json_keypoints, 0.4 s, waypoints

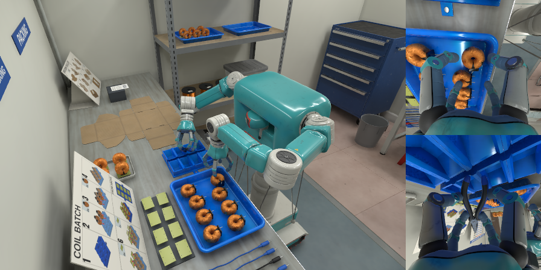R 464 -80 890, 38 60 -71, -24 80 55, 41, tips 0 -32 122, 38 0 122, 0 22 121, -19 0 121. L 399 102 889, 0 0 -100, -70 -72 0, 69, tips 0 41 123, 42 0 123, 0 -41 123, -41 0 123. Base. Camera 795 757 1604, -37 -73 -58, -88 47 -2
{"right": {"points": [419.0, -151.3, 974.8, 471.7, -104.1, 873.3, 457.0, -55.4, 906.4], "thumb": [0.0, -32.3, 121.6], "index": [38.3, 0.0, 122.5], "middle": [0.0, 21.8, 120.7], "ring": [-18.9, 0.0, 120.8]}, "left": {"points": [399.5, 102.2, 1009.4, 368.5, 70.8, 889.3, 430.4, 134.2, 889.4], "thumb": [0.0, 41.3, 123.0], "index": [41.5, 0.0, 123.0], "middle": [0.0, -40.7, 122.9], "ring": [-40.8, 0.0, 123.0]}, "base": [0.0, 0.0, 0.000]}

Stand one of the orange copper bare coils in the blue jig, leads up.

{"right": {"points": [418.9, -151.4, 975.0, 469.8, -98.2, 877.5, 458.7, -61.3, 902.7], "thumb": [-1.0, -21.8, 117.9], "index": [16.3, 14.0, 116.4], "middle": [-10.0, -9.2, 99.8], "ring": [18.0, 5.0, 87.8]}, "left": {"points": [403.9, 105.1, 944.9, 371.0, 75.0, 824.9, 435.8, 135.9, 824.9], "thumb": [0.0, 41.5, 123.0], "index": [41.9, 0.0, 123.0], "middle": [0.0, -40.7, 123.0], "ring": [-41.1, 0.0, 123.0]}, "base": [-0.2, 0.0, 0.000]}
